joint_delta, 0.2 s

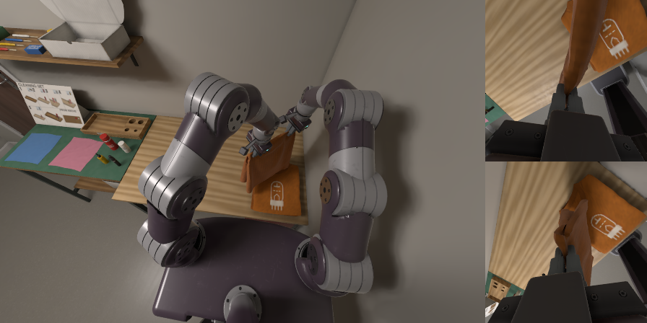R joints -4 47 5 77 11 44 43, 588 -123 1206, 14 14 -98, -72 -67 -20, 8. L joints -29 28 15 99 -19 36 -3, 449 23 1207, 14 14 -98, -72 -67 -20, 8. Torso joints 963. Base. Camera 13 10 1825, 53 8 -85, 15 -99 0

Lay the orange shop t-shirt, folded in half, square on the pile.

R521501503497526468513498 L502528493461455499477496 B500500500
